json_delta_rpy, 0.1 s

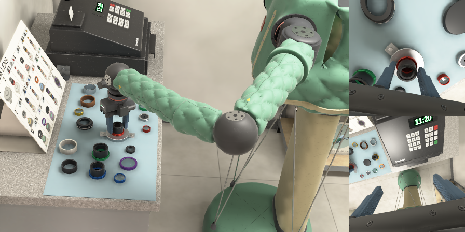R 637 -88 471, 0 0 -100, 0 -100 0, 110. L 661 382 37, 0 0 -100, -83 -56 0, 47. Camera 501 1866 1214, -2 -80 -60, -100 -4 8

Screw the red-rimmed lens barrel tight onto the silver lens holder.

{"left": {"position": {"x": 0.6, "y": 0.0, "z": -0.2}, "rotation": {"roll": 0.0, "pitch": 0.0, "yaw": 10.9}}}
